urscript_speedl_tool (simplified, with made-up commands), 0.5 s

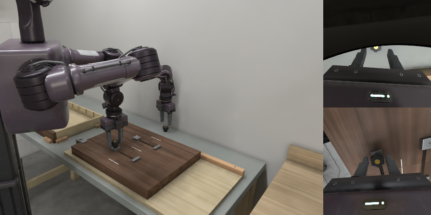R -191 548 1002, -1 100 1, 76 0 65, 44. L 41 584 1317, 4 100 4, 64 0 -77, 52. Base. Camera 630, 1 35 93, 100 -3 0

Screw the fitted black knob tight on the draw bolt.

right: speedl(in_tool([-0.001, 0.001, -0.002, 0.03, -0.03, -2.18]), a=5)
right: rq_move(153)
left: speedl(in_tool([0.000, 0.000, 0.000, 0.00, 0.00, 0.00]), a=5)
left: rq_move(133)
set_base([0.000, 0.000, 0.000])
